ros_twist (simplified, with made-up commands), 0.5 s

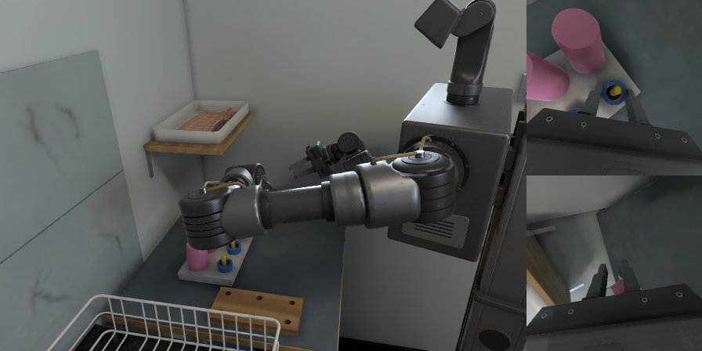R 522 -156 977, 82 27 -50, -47 -15 -87, 25. L 566 114 880, 49 -28 -83, -50 -86 0, 40. Base. Camera -3 888 1531, 48 -76 -44, -86 -52 -3

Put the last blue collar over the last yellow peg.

right_twist: {linear: {x: 0.000, y: 0.000, z: 0.000}, angular: {x: 0.00, y: 0.00, z: 0.00}}
right_gripper: {position: 0.025}
left_twist: {linear: {x: -0.001, y: 0.000, z: 0.002}, angular: {x: 0.00, y: 0.00, z: 0.00}}
left_gripper: {position: 0.054}
cmd_vel: {linear: {x: 0.000, y: 0.000}, angular: {z: 0.000}}
